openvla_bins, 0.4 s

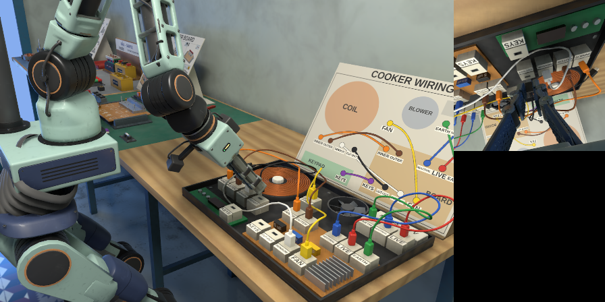R 55 65 845, 54 57 62, -55 -32 77, 15. Base. Camera 1257, 0 -93 -38

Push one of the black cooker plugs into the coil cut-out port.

128 134 131 126 128 126 0 128 128 128
